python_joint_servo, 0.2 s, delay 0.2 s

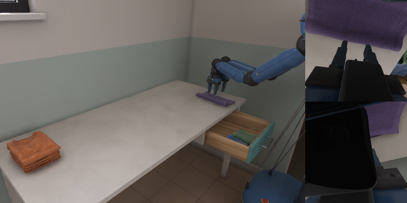R joints -14 36 68 -1 -102 -72, 634 -84 879, 4 0 -100, 100 -7 4, 42. L joints -19 41 58 -1 -98 -75, 642 25 878, 3 0 -100, -100 7 -3, 42. Torso joints 667. Base. Camera -120 1494 1484, 63 -67 -40, -72 -69 2
right.servo_j([-0.236, 0.632, 1.188, -0.009, -1.782, -1.265])
right.gripper.move(0.042)
left.servo_j([-0.331, 0.722, 1.019, -0.009, -1.710, -1.311])
left.gripper.move(0.042)
torso.move(0.667)
base.move(0.000, 0.000, 0.000)

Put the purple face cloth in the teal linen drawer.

right.servo_j([-0.240, 0.633, 1.185, -0.013, -1.782, -1.262])
left.servo_j([-0.328, 0.721, 1.021, -0.006, -1.709, -1.313])
base.move(0.000, 0.000, -0.001)
